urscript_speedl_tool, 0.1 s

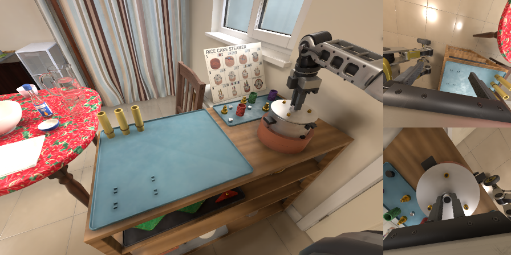R 397 309 499, 17 99 -1, -9 0 -100, 21. L -332 207 98, 0 100 0, -33 0 95, 110. Base. Head -22 40. Camera 480, 0 65 76, 100 0 0

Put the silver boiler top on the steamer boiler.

speedl(in_tool([-0.007, 0.008, 0.030, 0.00, 0.00, 0.00]), a=5) # right
rq_move(255) # right
speedl(in_tool([0.000, 0.000, 0.000, 0.00, 0.00, 0.00]), a=5) # left
rq_move(0) # left
set_base([0.000, 0.000, 0.00])
set_head([0.00, 0.00])
